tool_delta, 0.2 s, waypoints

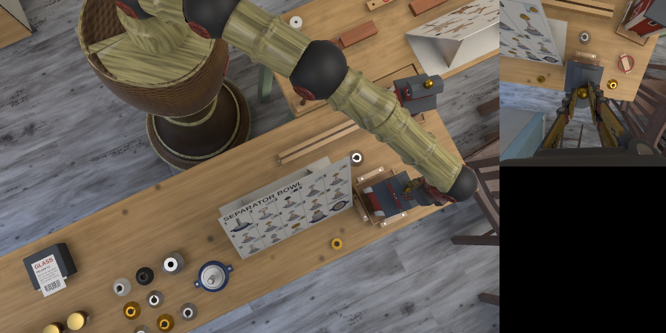R 450 1231 78, 0 100 0, 79 0 61, 24. Base. Camera 1511, 0 99 12, 100 0 0

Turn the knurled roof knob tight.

R500500500500500565496 B500500500
